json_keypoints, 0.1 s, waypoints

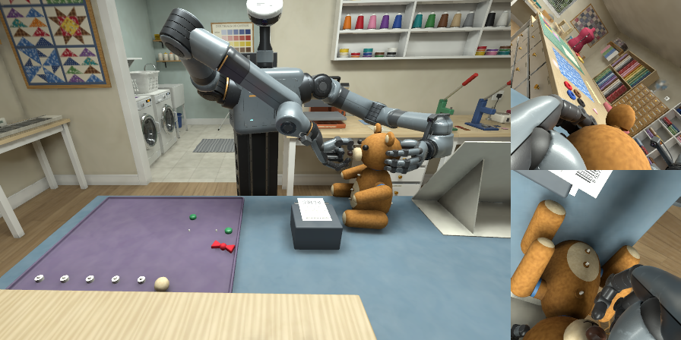R 463 152 201, 32 95 -2, -34 10 -93, 13, tips 17 26 107, 26 66 109, 6 44 74, -13 40 66. L 504 232 215, -38 -92 -1, -92 38 2, 96, tips 16 18 120, 28 -94 125, 6 -99 125, -17 -93 121. Base. Camera 1067 -293 469, -88 22 -42, 24 97 -2
{"right": {"points": [424.7, 38.3, 202.6, 468.5, 150.4, 215.9, 457.4, 153.7, 185.4], "thumb": [17.2, 25.9, 107.5], "index": [25.7, 66.3, 109.1], "middle": [5.6, 43.8, 74.3], "ring": [-13.1, 40.0, 66.2]}, "left": {"points": [549.5, 342.8, 216.9, 450.0, 254.0, 216.4, 557.2, 209.8, 214.1], "thumb": [16.4, 18.3, 119.7], "index": [27.9, -94.3, 125.4], "middle": [5.6, -99.5, 125.3], "ring": [-16.7, -93.0, 121.3]}, "base": [0.0, 0.0, 0.000]}

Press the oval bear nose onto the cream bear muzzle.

{"right": {"points": [417.4, 15.1, 202.8, 461.2, 127.2, 216.0, 450.1, 130.4, 185.7], "thumb": [17.2, 25.2, 107.5], "index": [26.0, 65.8, 108.2], "middle": [5.6, 44.1, 74.9], "ring": [-13.1, 40.1, 66.6]}, "left": {"points": [549.9, 342.4, 216.9, 455.8, 251.6, 216.1, 551.6, 211.7, 214.2], "thumb": [17.0, -19.6, 125.8], "index": [26.0, -65.1, 124.3], "middle": [5.6, -84.3, 125.1], "ring": [-15.7, -87.2, 121.9]}, "base": [0.0, -0.1, 0.000]}
